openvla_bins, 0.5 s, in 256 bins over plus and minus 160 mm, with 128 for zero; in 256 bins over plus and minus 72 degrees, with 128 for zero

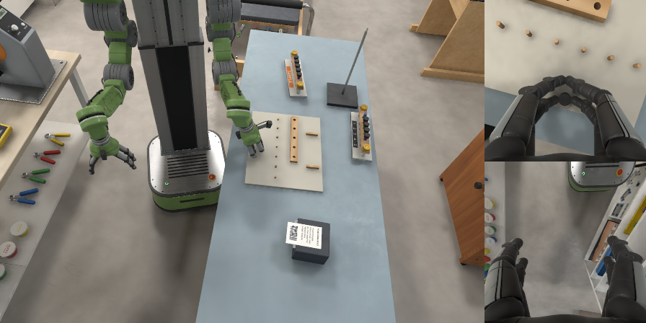R -475 13 1290, -5 58 82, 98 -13 14, 126, tips 18 -74 147, 18 74 147, -18 74 147, -18 -74 147. L 61 -50 1400, 29 51 81, 16 81 -56, 0, tips 18 6 146, 18 -7 147, -18 -17 146, -18 17 146. Base. Camera 1143, 5 -58 -82

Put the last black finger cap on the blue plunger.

128 128 128 128 128 128 255 128 128 128 128 128 128 128 128 128 128 128 128 147 125 98 129 130 126 0 128 128 129 128 127 128 128 128 128 128 128 128 128 128 128
